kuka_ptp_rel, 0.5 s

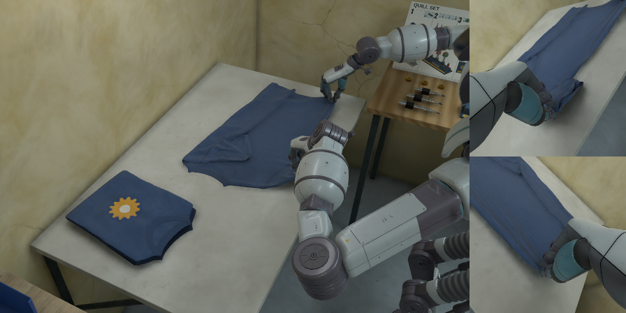R joints 44 81 -30 113 71 -45 10, 634 -454 842, -1 0 -100, 94 34 -1, 0, tips 20 47 154, 31 61 155, 6 61 154. L joints 88 49 -73 132 42 -74 53, 583 50 879, -1 0 -100, -88 47 1, 0, tips 22 -47 154, 31 -67 155, 6 -63 155. Torso joints 421. Base. Camera 253 1228 1989, 34 -67 -66, -90 -44 -1

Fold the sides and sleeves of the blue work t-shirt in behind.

R: PTP_REL {A1 3.39, A2 -2.51, A3 0.15, A4 -0.81, A5 -1.87, A6 -7.58, A7 3.27}
L: PTP_REL {A1 4.00, A2 -2.62, A3 1.95, A4 -2.47, A5 4.28, A6 -4.87, A7 2.39}
